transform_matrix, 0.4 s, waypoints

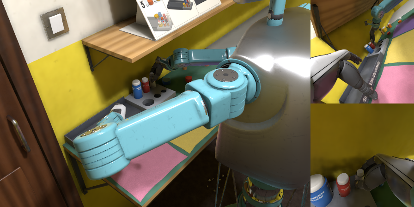R 634 -106 80, 42 40 -81, 73 -68 5, 21, tips 15 27 124, 21 63 125, 4 62 125. L 459 244 117, 27 -26 -93, -68 63 -37, 96, tips 15 12 123, 21 -106 124, 4 -106 125. Base. Camera -217 738 813, 57 -57 -60, -75 -66 -9
right matrix: 0.533 0.733 0.423 0.634 0.615 -0.678 0.402 -0.106 0.582 0.045 -0.812 0.080; gripper: 0.021; thumb: 0.015 0.027 0.124; index: 0.021 0.063 0.125; middle: 0.004 0.062 0.125
left matrix: -0.682 -0.678 0.273 0.459 -0.731 0.633 -0.256 0.244 0.001 -0.374 -0.927 0.117; gripper: 0.096; thumb: 0.015 0.012 0.123; index: 0.021 -0.106 0.124; middle: 0.004 -0.106 0.125
base: 0.000 0.000 0.000

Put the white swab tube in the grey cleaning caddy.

right matrix: 0.533 0.733 0.422 0.634 0.615 -0.679 0.402 -0.106 0.581 0.045 -0.812 0.080; gripper: 0.029; thumb: 0.015 0.022 0.124; index: 0.022 0.067 0.125; middle: 0.004 0.066 0.125
